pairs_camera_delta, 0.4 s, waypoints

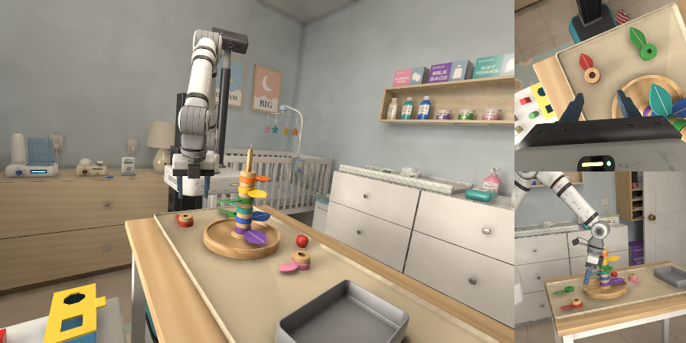R -192 65 702, -14 87 47, 96 1 28, 62. Base. Camera 320, 10 -98 -16

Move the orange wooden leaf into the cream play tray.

position x=+57 y=-59 z=-40 rotation rx=+5.6 ry=+39.0 rz=+4.7 | base forward=+0 left=+0 turn_left=+0.0
